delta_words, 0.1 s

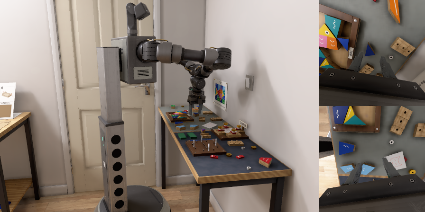R 236 430 1595, -6 99 14, 92 0 39, 61. L 285 450 1856, 2 100 -7, 98 0 22, 49. Base. Camera 527, 0 23 97, 100 1 0

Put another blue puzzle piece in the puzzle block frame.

R right 23 up 1 near 53 tipnear 1 cw 5 L down 19 near 13 tipaway 4 cw 1 B500500500
